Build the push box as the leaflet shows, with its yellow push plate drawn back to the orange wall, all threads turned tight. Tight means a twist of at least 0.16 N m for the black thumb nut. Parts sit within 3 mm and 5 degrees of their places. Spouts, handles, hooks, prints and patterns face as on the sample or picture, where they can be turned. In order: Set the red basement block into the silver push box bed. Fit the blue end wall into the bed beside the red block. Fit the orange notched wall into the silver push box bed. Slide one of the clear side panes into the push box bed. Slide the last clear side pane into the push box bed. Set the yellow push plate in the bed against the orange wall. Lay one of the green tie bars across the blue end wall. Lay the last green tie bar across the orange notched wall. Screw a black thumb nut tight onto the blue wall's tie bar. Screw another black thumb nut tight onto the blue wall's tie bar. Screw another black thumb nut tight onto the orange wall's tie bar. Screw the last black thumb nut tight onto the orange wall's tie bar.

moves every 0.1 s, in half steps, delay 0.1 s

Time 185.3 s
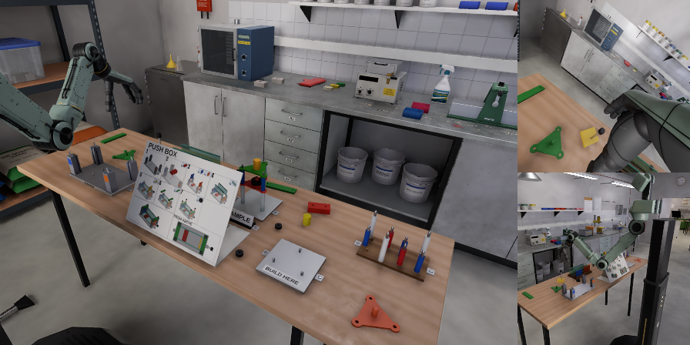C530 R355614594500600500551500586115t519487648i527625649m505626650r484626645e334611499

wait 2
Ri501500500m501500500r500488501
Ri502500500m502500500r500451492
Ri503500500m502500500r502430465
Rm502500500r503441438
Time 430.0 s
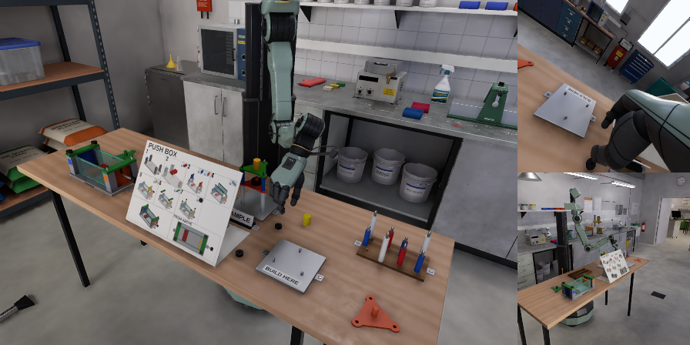C530 R527656469500600500432500427022t520527648i520585650m508552589r486548579e528634574

R472552530502508502500
R486548516
R496536506500502500500
R500518500
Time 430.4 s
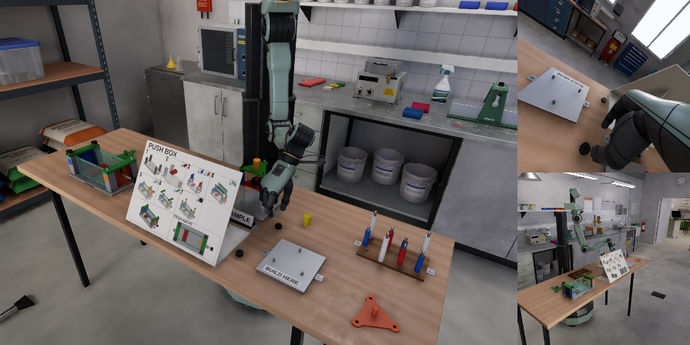C530 R521667475500600500428500430022t520527648i520585650m508552589r486548579e526635580

R500504500
hold
hold
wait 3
R506518502500498500500
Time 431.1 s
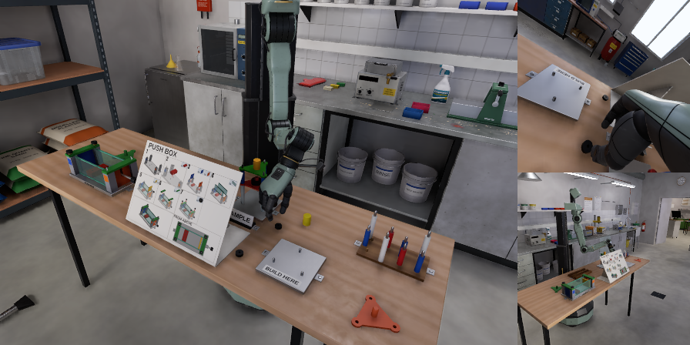C530 R521668475500600500428500431022t520527648i520585650m508552589r486548579e526636580

R512536506
R512546506
R508546504500498500500
R502536502
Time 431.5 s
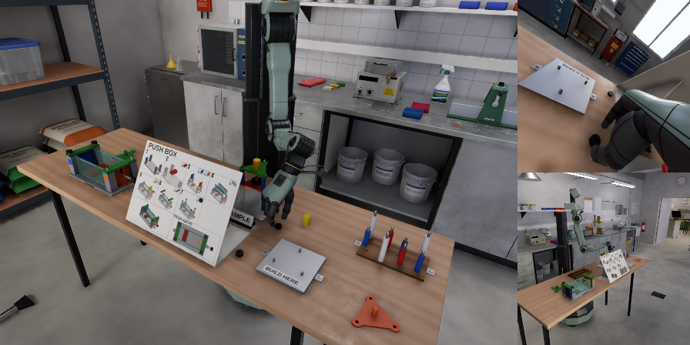C530 R524677476500600500429500430022t520527648i520585650m508552589r486548579e526636583

R500524502
R500512500
hold
hold
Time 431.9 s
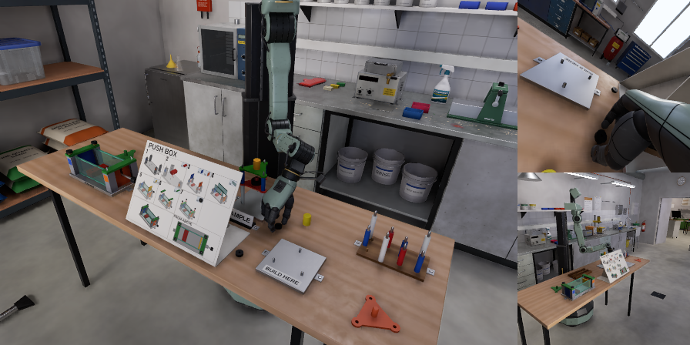C530 R524680476500600500429500430022t520527648i520585650m508552589r486548579e526636584

Rt500501500i500499500
Rt499504500i500495500
Rt500508500i501492500
Rt500510500i501490500
Rt500501500i500498500
Rt500504499i500495499m500500498r500500498
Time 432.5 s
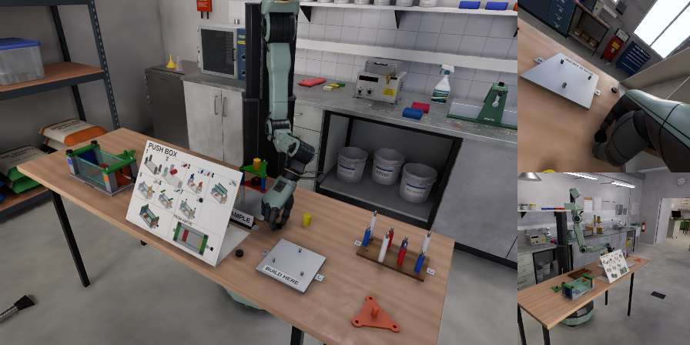C530 R524680476500600500429500430010t520535649i521577650m508552589r486548579e526636584

Rt500507498i501492498m500500496r500500496
Rt500508498i501491498
Rt500508498m500500496r500500496
Rm500500496r500500497
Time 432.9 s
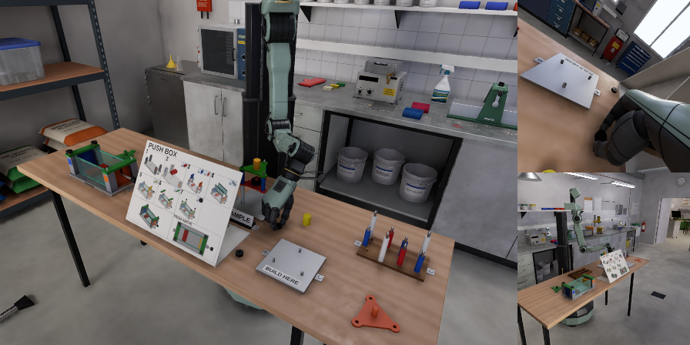C530 R524680476500600500429500430009t520536648i521576650m508552586r486548576e526636584

Rm500500496r500500497
R500498500m500500496r500501497
R498486500
R498472500m500500496r500501497
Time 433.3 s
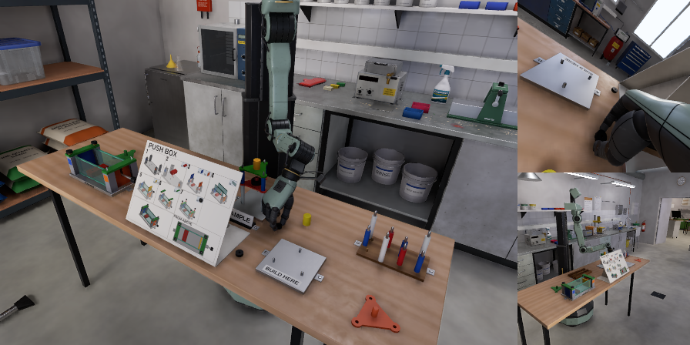C530 R524680476500600500429500430009t520536648i521576650m508552580r486549572e526636584

R496450500
R492428498500500502500t501507499m500501497r500501497
R480412494
R468406492502500500500
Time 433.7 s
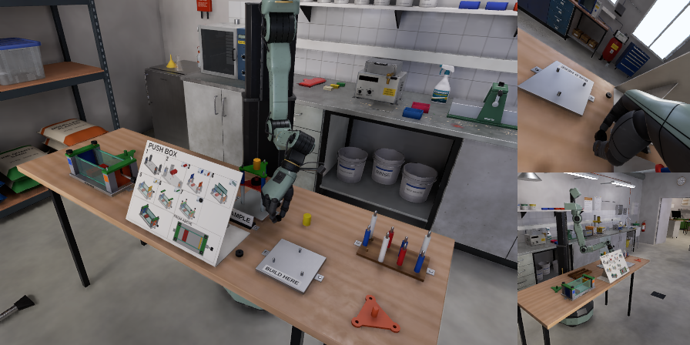C530 R522667476500600500429499430009t520536648i521576650m508553577r486550568e526636580

R456406492504498500500m500501499r500502499
R446410494
R434424508502496502500
R422442526500496502500
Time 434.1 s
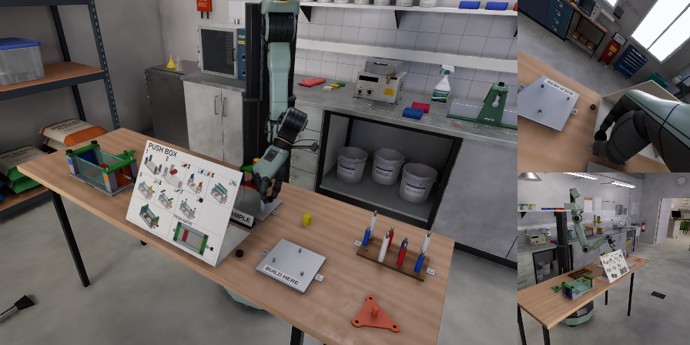C530 R511647475500600501430500429010t520536649i521576650m508554576r486552567e524634572

R414462540498494502500
R408476548496494502500
R408486550496494504500
R410496554496494504500
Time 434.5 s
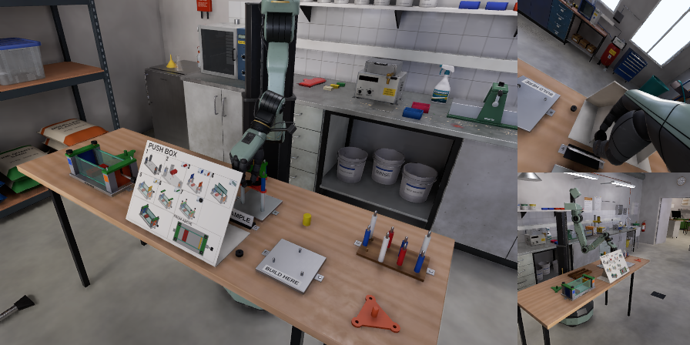C530 R492639484499600499433498425010t520536649i521576650m508554575r486552567e519635578

R412502556496494502500
R412504556494494502500
R412506558494494504500
R412506558496496504500
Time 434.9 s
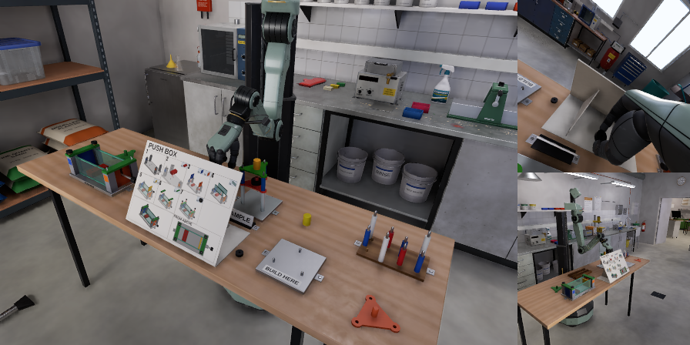C530 R474639495498600495437495422010t520536649i521576650m508554575r486552567e517636586

R414504556496496502500
R414504554496494502500
R412502556496494502500
R412500556498494502500
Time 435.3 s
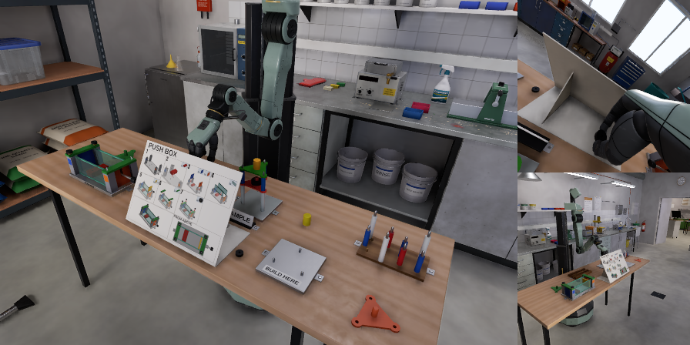C530 R452640509497600491441491420010t520536649i521576650m508554575r486552567e514637592

R412500556498494500500
R410500556498494500500
R408496554498494500500
R408496552498494500500
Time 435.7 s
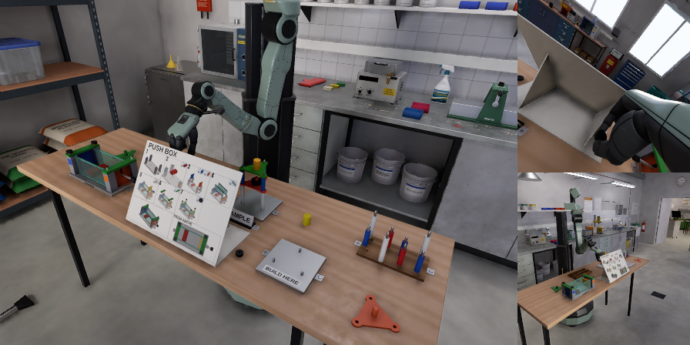C530 R432640521498599488446489417010t520536649i521576650m508554575r486552567e505636591

R406496544500492500500
R402496536502492500500
R398496524504490500500
R396496512504490500500
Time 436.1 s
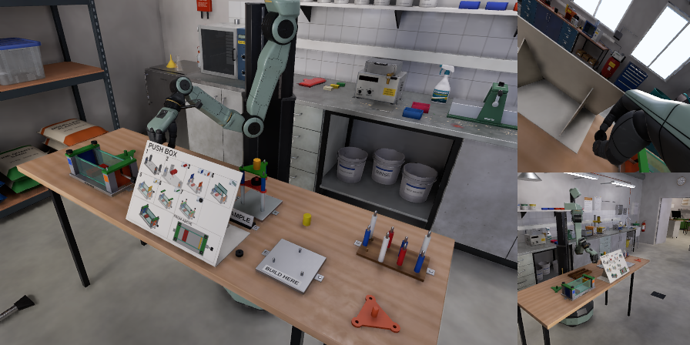C530 R414639530499599488450489414010t520536649i521576650m508554575r486552567e493633590

R394494502506490502500
R396494492506488502500
R400496484506488502500
R406496478508490502500
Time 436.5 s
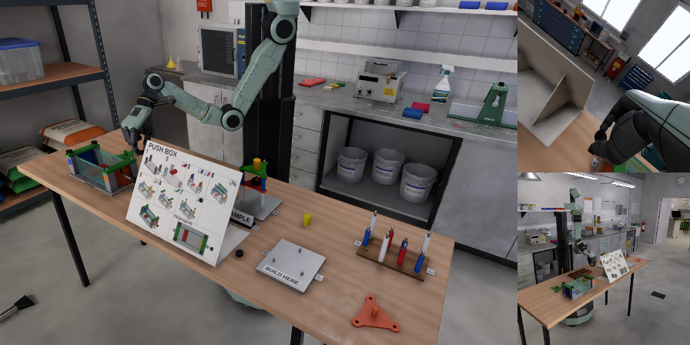C530 R387638530501600492460493409010t520536649i521576650m508554575r486552567e466619585

R414498478508490502500
R422502478506490504500
R428508480506492504500
R438518482504494502500
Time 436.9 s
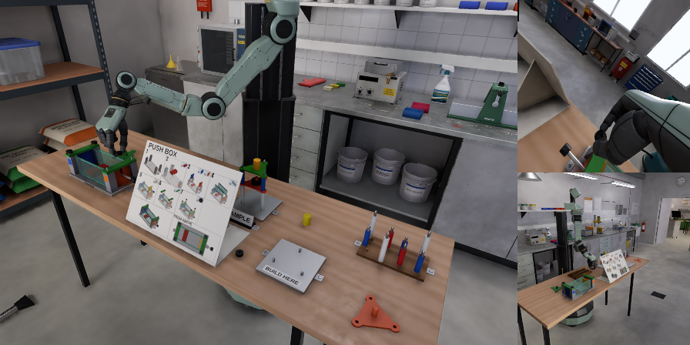C530 R370638527501600497467497406010t520536649i521576650m508554575r486552567e454608581

R448528482504494502500
R466534488
R486536492
R498528496500500504500t499508498
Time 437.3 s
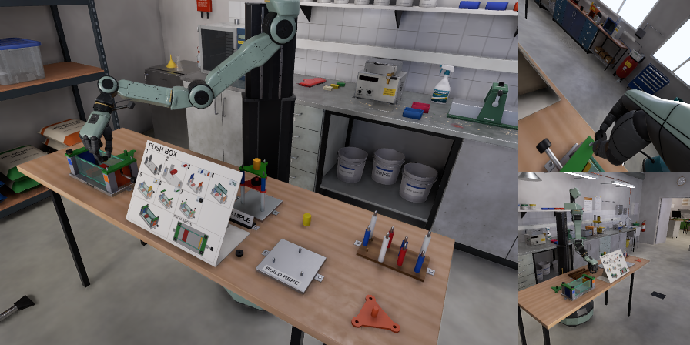C530 R358645524501600500471500404010t520536649i521576650m508554575r486552567e444596578

hold
hold
R502500500
hold
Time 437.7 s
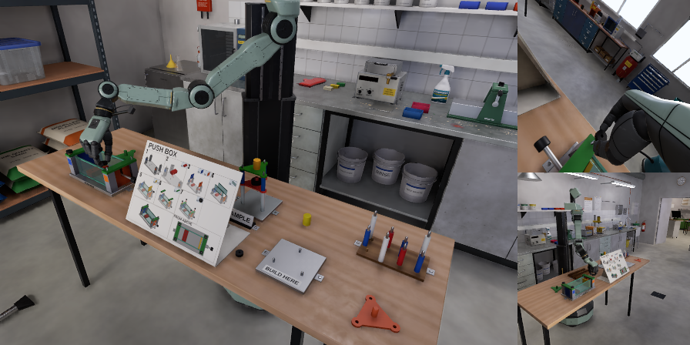C530 R358647524500600500471500404010t519536648i521576650m508554575r486552567e444597578

hold
hold
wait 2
R502504502
R504508506
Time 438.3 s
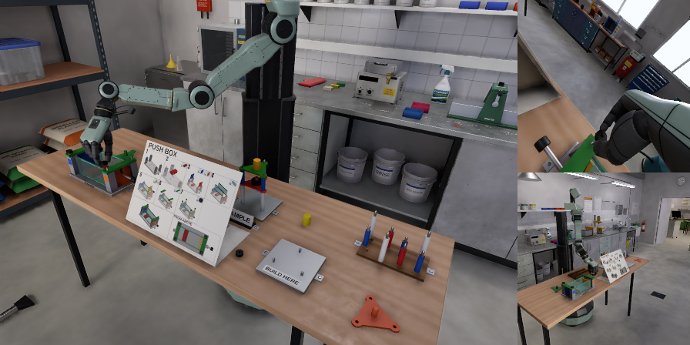C530 R358647524500600500471500404010t519536648i521576650m508554575r486552567e445597578

R504508506500502498500t501507498
R504508504
R502508502
R502508500
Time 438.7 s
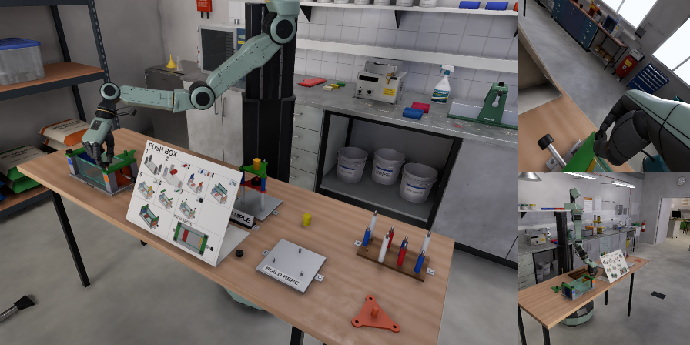C530 R359650525500600500470500405010t519536648i521576650m508554575r486552567e445599579

R500506500
R500508500
R500508500
R502508500
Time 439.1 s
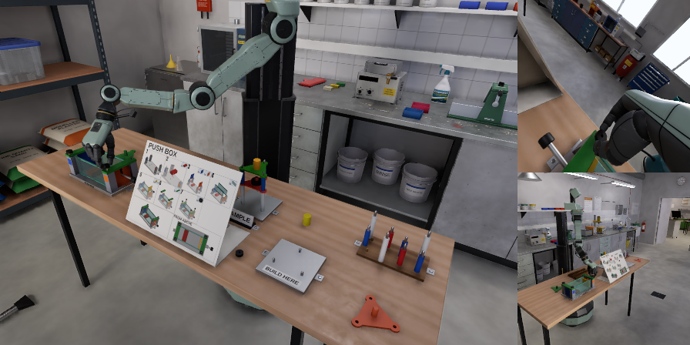C530 R359651525501600500470500405010t519536648i521576650m508554575r486552567e445599579

R502508500
R500506500
Rt501507498
hold
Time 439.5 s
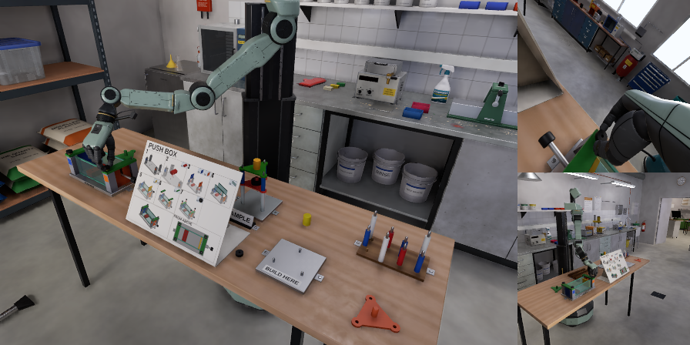C530 R359653525500600500470500405010t519536648i521576650m508554575r486552567e445599579

hold
Rt501505499i501495499
R502498500t500501500i500499500
R502496500t500499500i500501500
R502496502
R502494506t500499500i500501500
R500494514t500499500
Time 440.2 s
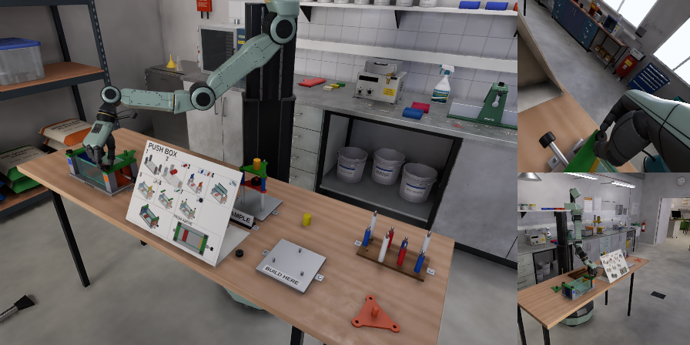C530 R359652525500600500470500405012t519535648i521579650m508554575r486552567e446599579

R488496526t500498500i500501499
R478496538
R494498546i500495498
R518500546i501492499
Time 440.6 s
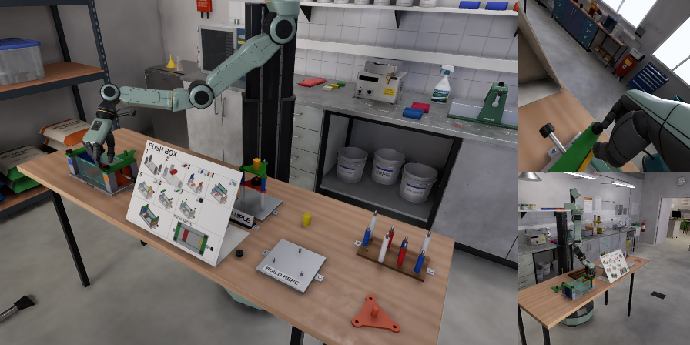C530 R356651532500600500470500405017t519534648i520585650m508554575r486552567e444599582

R544502524i501492499
R554502494i500494499
R534502464i500499500m500500501r500499501
R504502452t500499500i499502500m500500502r500498506
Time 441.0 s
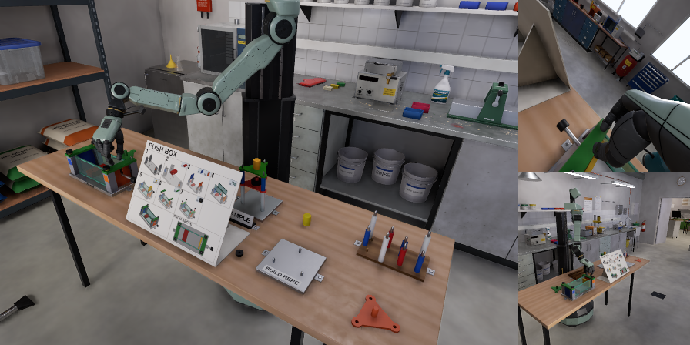C530 R365651532500600500470500405013t519533648i521577649m508554576r486552567e451607583

R476502464t500498501i499504501m500498508
R458500486m500499505r500499506
R456500512500500502500i499504501r500499505
R468502534m500500503
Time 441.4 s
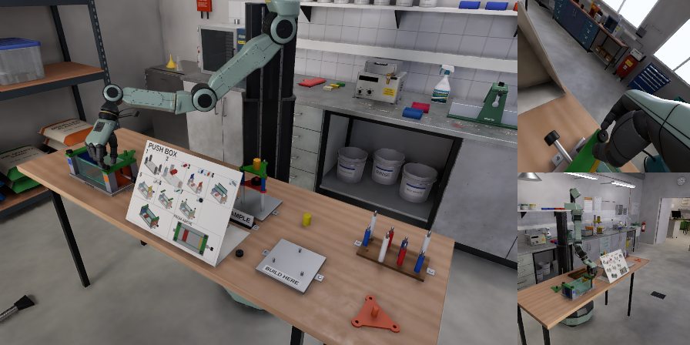C530 R358651527500600500471500404018t519531649i520584650m508553581r486550575e445599580

R492502546r500499502
R518502546i501496499
R544502524i501494499m500500503
R554504494
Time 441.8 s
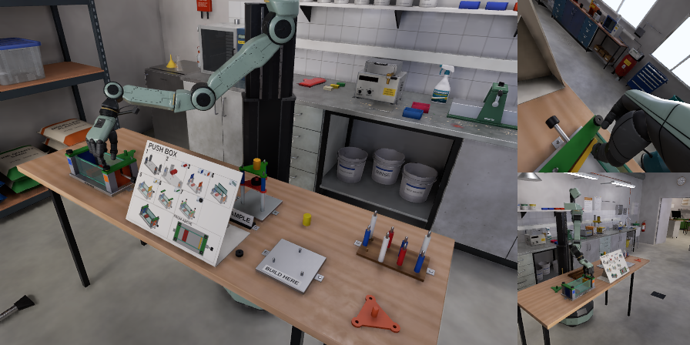C530 R358651535499600500470500405017t519531649i520583650m508552584r486549577e446601584

R536504464i500498500
R506502454i500500501m499500502r500500501
R476500464r500500502
R458502486i499503501
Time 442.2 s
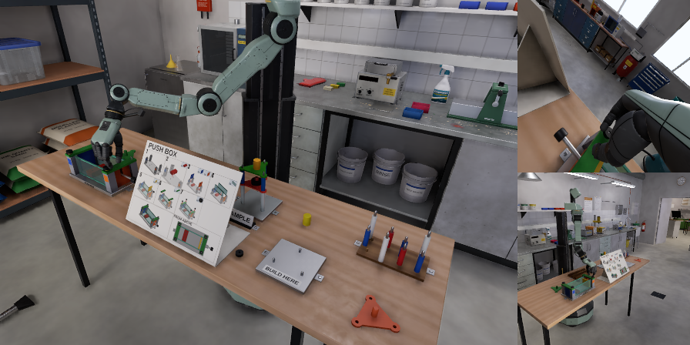C530 R363651527500600500471500404015t519531649i521579650m508552587r486549578e449604580

R458500512i499503500m500500501
R468502534
R494502546
R520502546i500496499
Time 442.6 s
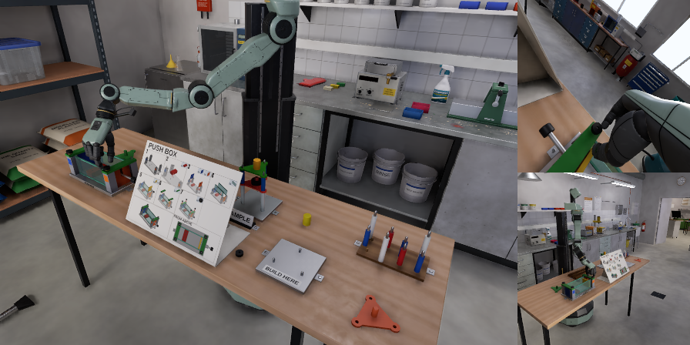C530 R356651532500600500470500404018t519531649i519585651m508552588r486549579e444599582

R542502524i500495499
R554504494i500495499
R536504466
R506502454
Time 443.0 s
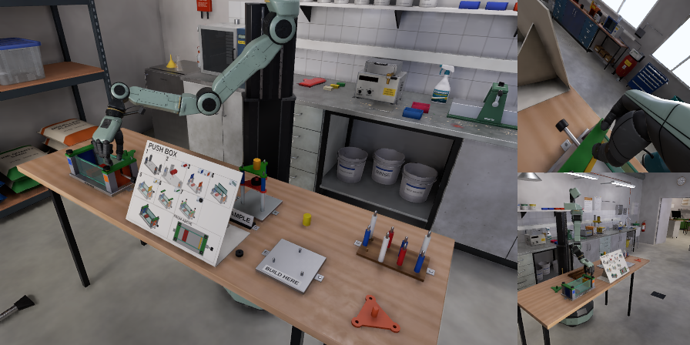C530 R364651533499600500470500405016t519531649i520580650m508552588r486549579e451606584

R476500464i500502500m500500501
R458502486
R458502514i499502501
R464504532i499502501
